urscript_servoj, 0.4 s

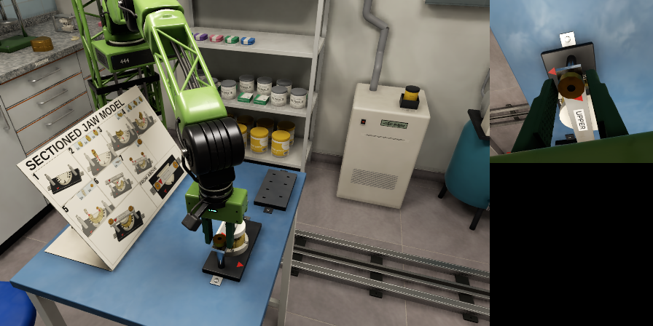R joints 12 73 43 0 64 39, 1143 -234 951, 0 0 -100, -78 -63 0, 36. Torso joints 816. Base. Camera 1589 -490 1513, -67 48 -57, 59 81 -1
servoj([0.2129, 1.2740, 0.7519, 0.0020, 1.1120, 0.6774])
rq_move(168)
set_torso([0.816])
set_base([0.000, 0.000, 0.0000])

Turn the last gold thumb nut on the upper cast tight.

servoj([0.2134, 1.2750, 0.7494, 0.0043, 1.1151, 0.0279])
